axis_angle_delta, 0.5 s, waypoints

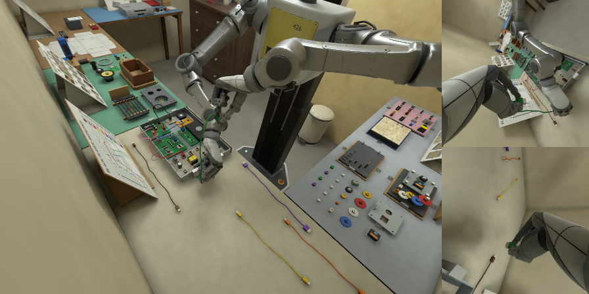R 645 141 107, 73 1 -68, 0 100 2, 0, tips 17 41 134, 17 66 136, 7 48 69, -11 45 61. L 588 151 385, 43 -4 -90, 8 100 0, 3, tips 16 -36 134, 21 -62 136, 7 -48 67, -11 -47 60. Base. Camera 896 491 760, -47 -48 -74, -77 63 7

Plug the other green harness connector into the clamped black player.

right position: -1.6 -9.2 3.3; rotation: 0.66 -0.49 0.57 0.9; thumb: 0.5 4.0 -2.2; index: 0.8 -4.1 -2.3; middle: 0.0 0.0 0.0; ring: 0.0 0.1 -0.1
left position: 0.1 -1.6 -1.0; rotation: -0.25 -0.91 0.32 5.9; gripper: 0.0; thumb: 1.0 -1.9 -0.6; index: 0.0 2.0 -0.8; middle: 0.0 0.0 0.1; ring: 0.0 0.1 0.0
